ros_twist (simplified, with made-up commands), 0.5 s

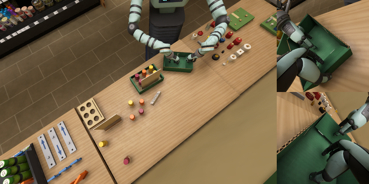R 525 32 14, 0 0 -100, 24 97 0, 35, tips 13 7 104, 13 72 105, 5 37 62. L 544 169 56, 3 34 -94, 9 94 34, 15, tips 13 -26 104, 13 -69 105, 5 -36 62. Base. Camera 1104 -210 956, -32 -6 -95, 0 100 -6

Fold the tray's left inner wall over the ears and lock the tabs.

right_twist: {linear: {x: 0.000, y: 0.000, z: 0.000}, angular: {x: 0.00, y: 0.00, z: 0.00}}
right_gripper: {position: 0.039}
right_thumb: {thumb_x: 0.000, thumb_y: 0.000, thumb_z: 0.000}
right_index: {index_x: 0.000, index_y: 0.000, index_z: 0.000}
right_middle: {middle_x: 0.000, middle_y: 0.000, middle_z: 0.000}
left_twist: {linear: {x: 0.000, y: 0.004, z: 0.000}, angular: {x: -0.05, y: 0.02, z: 0.00}}
left_gripper: {position: 0.009}
left_thumb: {thumb_x: -0.002, thumb_y: -0.009, thumb_z: 0.000}
left_index: {index_x: 0.002, index_y: -0.003, index_z: 0.002}
left_middle: {middle_x: 0.000, middle_y: 0.000, middle_z: 0.000}
cmd_vel: {linear: {x: 0.000, y: 0.000}, angular: {z: 0.000}}
